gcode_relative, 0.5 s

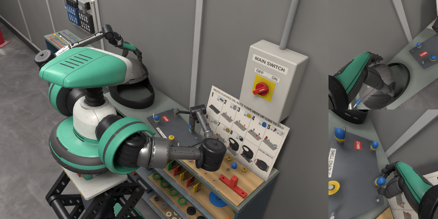R 555 -29 63, 0 0 -100, 71 70 0, 34, tips 14 23 124, 26 73 126, 8 71 125, -10 42 58, -22 41 53. L 464 379 311, -1 1 -100, -99 16 1, 96, tips 15 12 123, 21 -106 124, 4 -106 125, -13 -107 122, -28 -104 102. Base. Camera -300 -809 1095, 50 60 -62, 76 -65 0

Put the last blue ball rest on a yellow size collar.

T1 G91 G1 X-0.6 Y-5.8 Z33.7 A0.0 B0.1 C-3.5 S35.3
T1 M100 (thumb) 0.7 1.5 0.0
T1 M100 (index) -1.7 -3.9 0.3
T1 M100 (middle) -1.8 -0.6 -0.1
T1 M100 (ring) 0.1 -1.0 4.7
T1 M100 (little) 0.3 -1.4 4.4
